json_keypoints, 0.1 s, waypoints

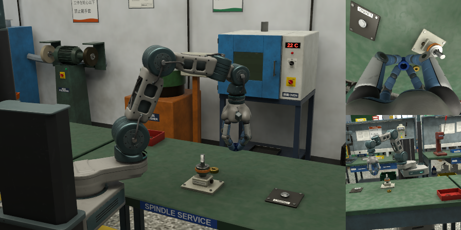R 423 -421 166, 1 0 -100, 46 89 0, 23, tips 0 -20 158, 21 0 157, 0 22 158, -21 0 157. Base. Camera -1013 -762 678, 89 37 -26, 37 -93 -2
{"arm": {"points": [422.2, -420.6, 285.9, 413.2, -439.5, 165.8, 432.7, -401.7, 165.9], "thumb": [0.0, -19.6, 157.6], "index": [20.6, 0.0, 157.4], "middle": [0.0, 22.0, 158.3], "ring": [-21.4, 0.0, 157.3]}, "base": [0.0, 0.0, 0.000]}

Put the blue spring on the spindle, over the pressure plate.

{"arm": {"points": [396.9, -352.7, 294.5, 390.6, -364.5, 174.4, 403.6, -339.3, 174.6], "thumb": [0.0, -8.5, 152.3], "index": [4.6, 0.0, 149.2], "middle": [0.0, 3.7, 149.6], "ring": [-6.4, 0.0, 150.0]}}
